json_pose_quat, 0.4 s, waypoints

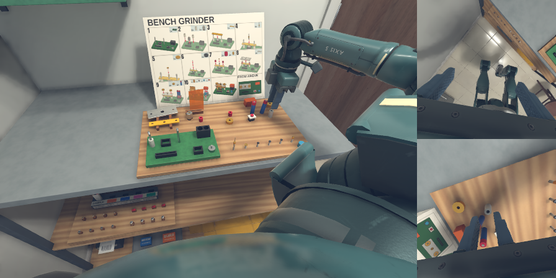R 356 -561 74, 5 0 -100, -82 57 -4, 27. L 371 184 341, 1 -1 -100, 0 -100 1, 110. Base. Head -40 46. Camera 86 -47 442, 54 -45 -71, -65 -76 0
{"right": {"position": [0.356, -0.561, 0.074], "rotation": [0.022, -0.462, 0.887, -0.011], "gripper": 0.027}, "left": {"position": [0.371, 0.184, 0.341], "rotation": [0.004, 1.000, 0.000, 0.003], "gripper": 0.110}, "base": [0.000, 0.000, 0.000], "head": [-0.702, 0.800]}

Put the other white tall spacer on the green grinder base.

{"right": {"position": [0.359, -0.564, 0.068], "rotation": [0.022, -0.459, 0.888, -0.010]}, "left": {"position": [0.376, 0.179, 0.340], "rotation": [0.001, 1.000, 0.000, 0.000]}, "base": [0.000, 0.000, 0.001]}
